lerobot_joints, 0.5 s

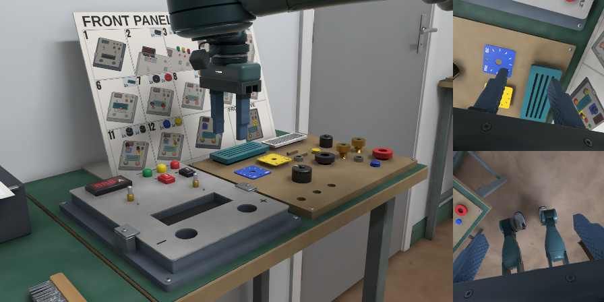R joints 113 26 -91 99 -68 95 -105, 412 -63 270, 0 0 -100, 0 -100 0, 110. L joints 50 79 -53 98 83 -88 -40, 407 467 72, 0 0 -100, 83 56 0, 52. Torso joints 367. Base. Camera -338 581 269, 94 -14 -30, -15 -99 -1
{"right_j1.pos": 113.2, "right_j2.pos": 25.6, "right_j3.pos": -91.1, "right_j4.pos": 99.4, "right_j5.pos": -67.9, "right_j6.pos": 95.3, "right_j7.pos": -105.3, "right_grip.pos": 100, "left_j1.pos": 50.0, "left_j2.pos": 79.3, "left_j3.pos": -53.1, "left_j4.pos": 97.7, "left_j5.pos": 82.9, "left_j6.pos": -88.4, "left_j7.pos": -39.9, "left_grip.pos": 47, "t1.pos": 366.5, "forward.pos": 0.0, "left.pos": 0.0, "turn_left.pos": 0.0}

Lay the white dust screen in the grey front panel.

{"right_j1.pos": 113.2, "right_j2.pos": 25.7, "right_j3.pos": -91.1, "right_j4.pos": 99.4, "right_j5.pos": -67.8, "right_j6.pos": 95.3, "right_j7.pos": -105.4, "right_grip.pos": 100, "left_j1.pos": 57.2, "left_j2.pos": 58.7, "left_j3.pos": -54.3, "left_j4.pos": 88.9, "left_j5.pos": 73.4, "left_j6.pos": -96.2, "left_j7.pos": -32.0, "left_grip.pos": 47, "t1.pos": 366.6, "forward.pos": -0.1, "left.pos": -0.1, "turn_left.pos": 0.0}
